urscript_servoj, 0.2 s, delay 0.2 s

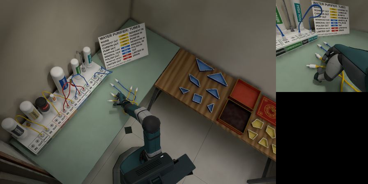R joints 7 14 133 -15 51, 572 -31 42, 40 42 -81, 69 -72 -3, 17, tips 17 24 107, 17 69 108, 6 44 75. Torso joints 480. Base. Camera -12 351 1580, 32 -33 -89, -56 -82 11
servoj([0.1294, 0.2498, 2.3156, -0.2619, 0.8969])
rq_move(209)
set_thumb([0.017, 0.024, 0.107])
set_index([0.017, 0.069, 0.108])
set_middle([0.006, 0.044, 0.075])
set_torso([0.480])
set_base([0.000, 0.000, 0.0000])

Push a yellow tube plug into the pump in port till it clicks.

servoj([0.1231, 0.2671, 2.2985, -0.2567, 0.8643])
rq_move(213)
set_index([0.018, 0.068, 0.108])
set_base([0.000, 0.000, -0.0001])
